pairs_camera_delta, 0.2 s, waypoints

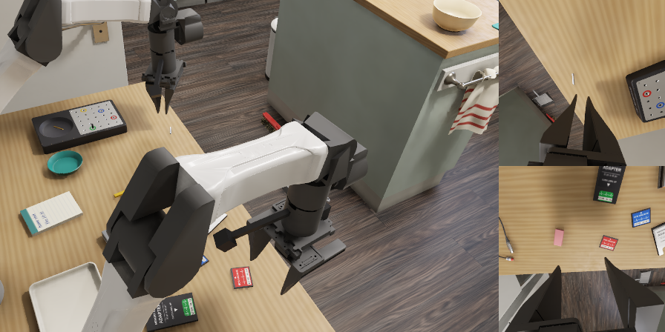R 31 169 724, -12 75 65, -61 -57 56, 75. L -212 -139 1104, -6 71 70, -99 -13 6, 17. Camera 736, 9 -72 -69

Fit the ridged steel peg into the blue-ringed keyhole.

R: position x=+0 y=+0 z=+0 | L: position x=+12 y=+3 z=+5 rotation rx=+0.5 ry=-4.7 rz=-5.0
